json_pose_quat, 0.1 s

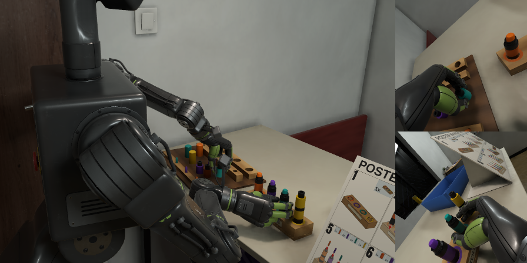R 522 85 822, 94 21 -28, 22 -98 0, 33, tips 15 22 124, 23 70 125, 7 71 125, -10 40 66, -21 39 59. L 450 332 823, 0 -1 -100, -97 -25 0, 18, tips 14 -29 124, 24 -62 126, 6 -62 125, -10 -40 63, -21 -40 57. Base. Camera -63 -747 1405, 35 87 -36, 93 -37 2
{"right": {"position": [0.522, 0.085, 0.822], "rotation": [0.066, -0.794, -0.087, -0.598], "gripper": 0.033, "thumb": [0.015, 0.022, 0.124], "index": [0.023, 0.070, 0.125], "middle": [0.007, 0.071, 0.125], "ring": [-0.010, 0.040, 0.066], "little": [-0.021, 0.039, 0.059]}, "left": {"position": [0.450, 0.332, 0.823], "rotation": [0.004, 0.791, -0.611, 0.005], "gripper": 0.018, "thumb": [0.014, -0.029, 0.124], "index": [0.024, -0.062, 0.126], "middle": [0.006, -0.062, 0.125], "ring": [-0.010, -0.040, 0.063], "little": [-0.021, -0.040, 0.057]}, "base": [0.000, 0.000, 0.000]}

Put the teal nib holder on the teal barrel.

{"right": {"position": [0.524, 0.085, 0.822], "rotation": [0.066, -0.794, -0.086, -0.598], "index": [0.024, 0.070, 0.125], "little": [-0.021, 0.040, 0.059]}, "left": {"position": [0.460, 0.303, 0.857], "rotation": [0.016, 0.837, -0.547, 0.010], "gripper": 0.003, "thumb": [0.016, -0.043, 0.120], "index": [0.022, -0.052, 0.123], "middle": [0.006, -0.055, 0.122], "ring": [-0.010, -0.040, 0.060], "little": [-0.020, -0.041, 0.055]}}
